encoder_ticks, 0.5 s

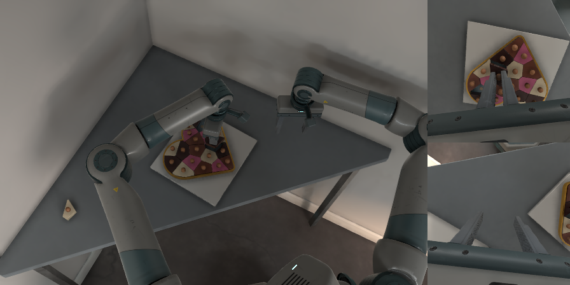R joints 96 37 -89 97 -85 94 -109, 628 -192 97, 0 0 -100, 17 99 0, 74. L joints 93 19 -88 87 92 -93 135, 647 51 74, 0 0 -100, -92 39 0, 13. Torso joints 601. Base. Camera 7 197 1374, 43 -10 -90, -17 -98 2
3138,2466,1036,3156,1081,3115,804,74,3106,2269,1042,3041,3098,995,3582,13,601,0,0,2048

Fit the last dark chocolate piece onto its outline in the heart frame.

3141,2466,1037,3155,1084,3117,803,74,3090,2269,1020,3043,3085,1023,3588,9,598,0,0,2048
